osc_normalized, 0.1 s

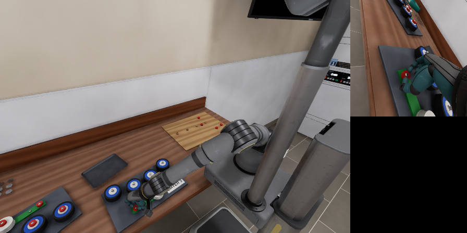R 223 524 851, 0 0 -100, 80 60 0, 10, tips 14 23 91, 15 54 92, 6 38 55. Base. Camera -183 633 1540, 69 -51 -51, -58 -81 3

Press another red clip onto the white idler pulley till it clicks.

[0.005, -0.014, 0.063, 0.000, 0.000, 0.000, 0.64, 0.000, -0.011, 0.000, 0.000, 0.000, 0.000, 0.000, 0.000, 0.000, 0.000, 0.000, 0.000]
